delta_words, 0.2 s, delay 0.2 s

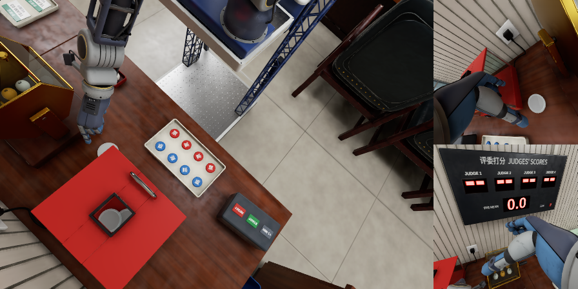R -240 242 460, 5 59 -81, -98 -12 -15, 81, tips 13 -10 103, 18 89 104, 3 90 105, -11 90 102. L -180 636 241, 1 100 0, 26 0 96, 54, tips 13 6 105, 12 -85 105, 6 -36 62, -8 -34 55. Camera 1616, 22 92 31, 97 -23 0

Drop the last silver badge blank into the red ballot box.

R right 0 tipaway 0 L right 6 down 90 near 16 cw 5t500501500i500500500m500499499r500500500
